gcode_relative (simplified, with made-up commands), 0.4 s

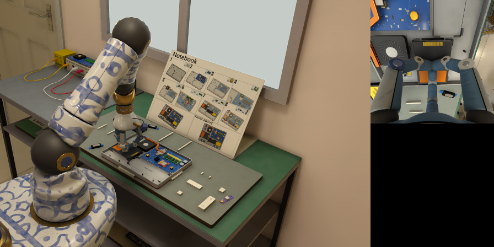R 433 141 36, -4 -10 -99, -86 51 -2, 0, tips 0 -7 132, 6 3 132, -9 6 134. Base. Camera -360 -677 812, 70 51 -50, 61 -79 7

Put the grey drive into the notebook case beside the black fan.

G91 G1 X0.4 Y-0.6 Z-5.6
